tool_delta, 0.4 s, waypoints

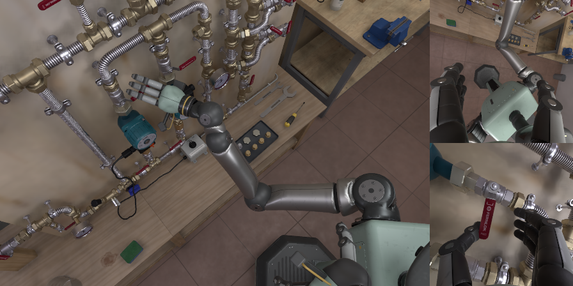R -228 751 517, -91 2 42, -21 -89 -41, 55, tips 0 -42 145, 23 30 146, 0 31 146, -23 31 146. L 180 593 29, -4 90 43, 66 -30 69, 126, tips 0 76 145, 23 -74 147, 0 -74 147, -23 -74 147. Camera 2203, -1 91 41, 100 1 0

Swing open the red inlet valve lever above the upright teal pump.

R504549504499499469485t500517498i500500500m500500500r500500500 L498501499500500500500
